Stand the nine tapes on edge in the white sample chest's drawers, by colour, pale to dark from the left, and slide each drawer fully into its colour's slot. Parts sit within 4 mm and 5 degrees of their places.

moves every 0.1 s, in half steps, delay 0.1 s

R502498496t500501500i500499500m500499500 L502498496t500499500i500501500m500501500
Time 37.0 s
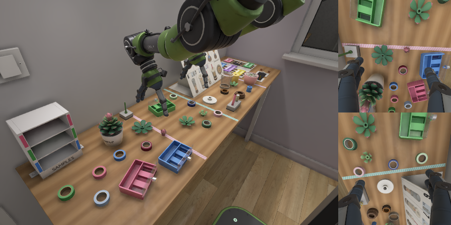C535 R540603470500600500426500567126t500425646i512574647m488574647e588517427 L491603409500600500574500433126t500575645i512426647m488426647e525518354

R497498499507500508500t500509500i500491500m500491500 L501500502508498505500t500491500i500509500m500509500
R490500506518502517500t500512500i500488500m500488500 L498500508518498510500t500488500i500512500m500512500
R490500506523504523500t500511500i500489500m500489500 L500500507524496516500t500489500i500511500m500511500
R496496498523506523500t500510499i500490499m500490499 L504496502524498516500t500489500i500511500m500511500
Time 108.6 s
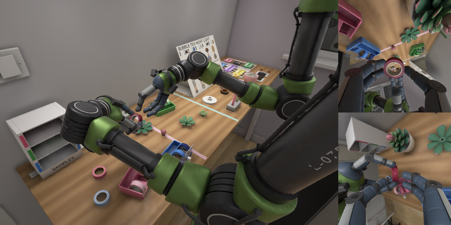C535 R485592382440574471552564556031t500475645i512524647m488524647e609580385 L477598378550567554454468583038t500528645i512473646m488473646e534578296

R484518490t500505499i500496499m500495499
Rt500505500i500495500m500494500
Rt500505500i500495500m500495500
Rm500496500
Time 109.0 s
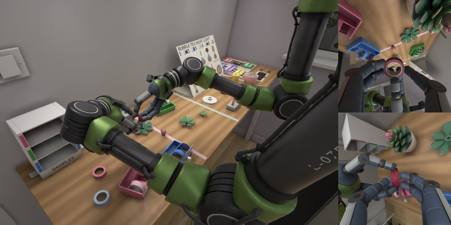C535 R482595381440574471552564556018t500482645i512518646m488517647e607580385 L477598378550567554454468583038t500528645i512473646m488473646e534578296

Rt500504500i500495500m500501500
Rt500503499i500498499m500497499
Rt500507497i500495498m500493498 Lt500495499i500505499m500504499
Rt500510495i500492496m500490496 L502500500500500498500t500501500i500501500m500501500
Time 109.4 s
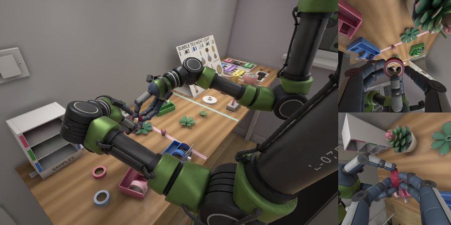C535 R482595381440574471552564556013t500485645i512515647m488516647e607580385 L477598378550567554454468583038t500528645i512473646m488473646e534578296

Rt500509496i500492497 Lt500501500i500498500m500499500
Ri500491497m500490497 Lt500502500i500497500m500497500
R506494501t500509497 L497494496t500501500i500499500m500499500
R513486504 L492486489t500502500i500498500m500498500
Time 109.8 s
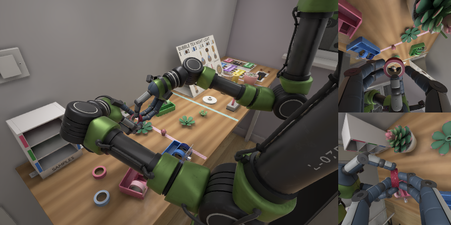C535 R482596381440574471552564556011t500487644i512515646m488514646e607580385 L477598378551567554453468583042t500530645i512471646m488471646e534578296

R517482506504496497500 L487478484498498502500t500510500i500491500m500491500
R514484502507490491500 L485478482495498505500t500510500
R513494490510482482500 L483486478489496508500i500492500m500492500
R511506476513476476500 L474498474481494511500
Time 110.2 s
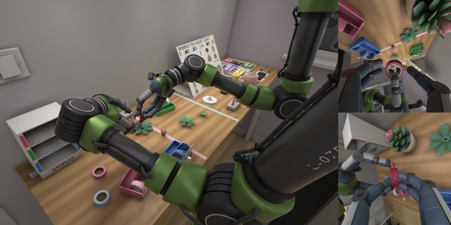C535 R484593381443576471552562559011t500486645i512514646m488514647e606580386 L475595376549569554453469583058t500539645i512464646m488464646e533578296

R512518458516470471500 L461514465474490514500t500501501
R514530443518468469500 L447532453468488517500
R514540431517466467500 L435550443464488517500
R515548423517468467500 L428562436464488519500
